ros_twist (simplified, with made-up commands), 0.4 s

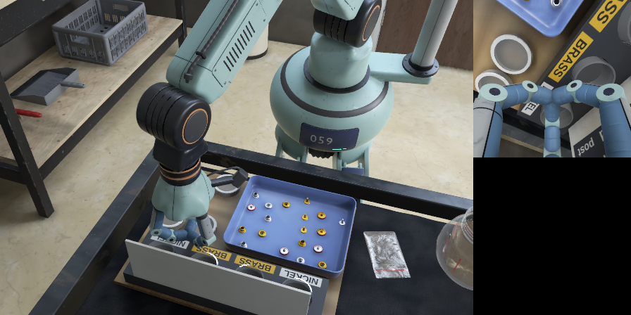R 514 -242 60, 0 1 -100, 100 -8 0, 0, tips 0 -7 131, 6 3 130, -6 4 131. Base. Camera 982 -84 668, -74 -12 -66, -16 99 0

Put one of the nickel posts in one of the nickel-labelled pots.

twist: {linear: {x: 0.053, y: -0.092, z: -0.012}, angular: {x: -0.01, y: 0.00, z: 0.05}}
gripper: {position: 0.000}
thumb: {thumb_x: 0.000, thumb_y: 0.000, thumb_z: 0.000}
index: {index_x: 0.000, index_y: 0.000, index_z: 0.000}
middle: {middle_x: 0.000, middle_y: 0.000, middle_z: 0.000}
cmd_vel: {linear: {x: 0.000, y: 0.000}, angular: {z: 0.000}}
